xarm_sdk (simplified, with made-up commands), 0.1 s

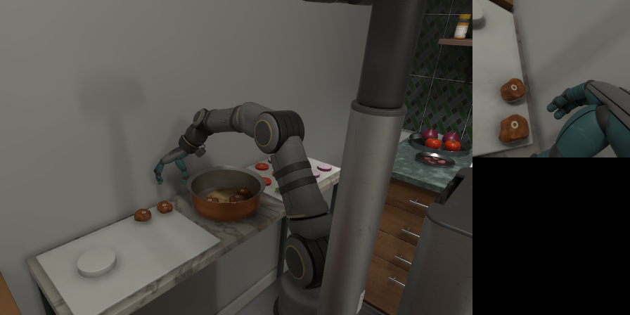R 584 -28 112, 0 0 -100, 72 69 1, 61, tips 12 2 105, 18 76 106, 3 76 105. Base. Camera -183 494 586, 63 -67 -40, -72 -70 2
arm.set_servo_cartesian([583.9, -27.9, 112.1, 179.7, 0.1, 133.7])
arm.set_gripper_position(645)
arm.move_thumb(12.5, 2.4, 104.6)
arm.move_index(17.7, 76.3, 105.9)
arm.move_middle(3.4, 75.9, 105.4)
base.move(0.0, 0.0, 0.0)

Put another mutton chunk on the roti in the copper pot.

arm.set_servo_cartesian([596.9, -9.4, 111.3, 179.3, -0.1, 134.7])
arm.set_gripper_position(643)
arm.move_thumb(12.2, 2.7, 104.6)
arm.move_index(17.6, 76.5, 105.9)
arm.move_middle(3.5, 76.1, 105.4)
base.move(0.1, 0.1, 0.0)
